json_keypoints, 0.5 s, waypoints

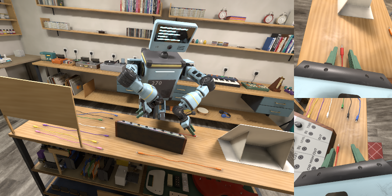R 296 -252 85, -10 -70 -71, -99 15 0, 50. L 516 135 40, 40 58 -71, 82 -57 0, 34. Base. Camera 1166 -458 719, -84 26 -47, 25 96 8
{"right": {"points": [307.9, -168.6, 170.1, 330.1, -257.6, 85.2, 261.1, -247.4, 85.1]}, "left": {"points": [467.2, 65.6, 124.6, 538.0, 119.4, 39.5, 493.4, 150.6, 39.5]}, "base": [0.0, 0.0, 0.000]}

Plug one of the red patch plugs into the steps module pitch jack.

{"right": {"points": [307.8, -169.0, 170.3, 330.0, -257.8, 85.2, 261.1, -247.5, 85.1]}, "left": {"points": [470.7, 70.4, 106.4, 535.8, 128.2, 21.3, 502.8, 151.3, 21.3]}, "base": [0.0, -0.1, 0.000]}
